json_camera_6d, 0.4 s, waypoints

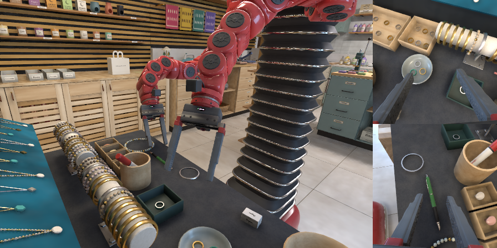R -100 64 727, 21 94 -28, -93 10 -36, 43. L 5 94 429, -25 93 -26, -93 -16 33, 80. Camera 385, 4 -93 -36
{"right": {"position": [-0.100, 0.064, 0.727], "rotation": [0.312, -0.339, -0.888, -0.926, 0.102, -0.364], "gripper": 0.043}, "left": {"position": [0.005, 0.094, 0.429], "rotation": [-0.270, -0.322, -0.907, -0.930, -0.158, 0.333], "gripper": 0.080}}

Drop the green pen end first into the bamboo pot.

{"right": {"position": [-0.099, 0.113, 0.737], "rotation": [0.308, -0.339, -0.889, -0.928, 0.101, -0.360], "gripper": 0.043}, "left": {"position": [0.004, 0.094, 0.429], "rotation": [-0.270, -0.324, -0.907, -0.930, -0.158, 0.333], "gripper": 0.080}}
